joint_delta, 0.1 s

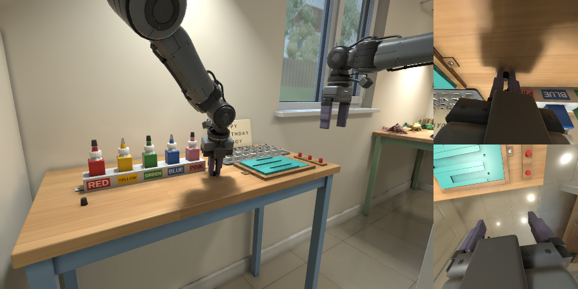R joints -38 -1 2 131 -2 -93 0, 219 -250 180, 0 0 -100, 0 -100 0, 94. L joints 29 27 -75 78 -28 -46 -98, 416 99 19, 28 -9 -96, 30 95 0, 14. Torso joints 692. Base. Camera -165 485 269, 81 -55 -22, -56 -83 2

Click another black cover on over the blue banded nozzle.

L483508547549463437573495 B500500500
